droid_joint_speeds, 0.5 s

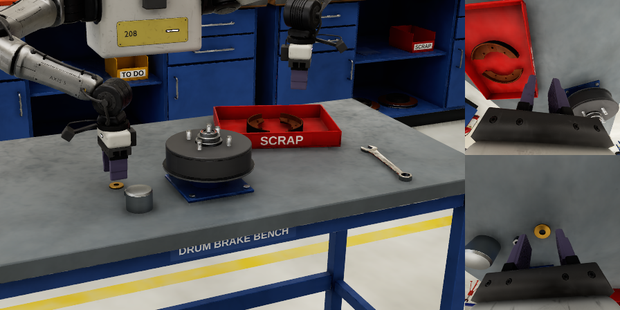R joints 87 44 -106 98 85 -72 -35, 530 -243 42, -1 0 -100, -100 0 1, 45. L joints 119 46 -126 110 104 -71 113, 492 248 188, 0 0 -100, 84 -54 0, 25. Torso joints 307. Base. Camera 2049 -641 682, -85 39 -36, 41 91 1

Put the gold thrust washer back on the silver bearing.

[-0.09, -0.03, -0.01, -0.06, -0.06, 0.07, -0.01, 0.52, 0.00, 0.00, 0.00, 0.00, 0.00, 0.00, 0.00, 0.73, 0.000, 0.000, 0.000, 0.000]
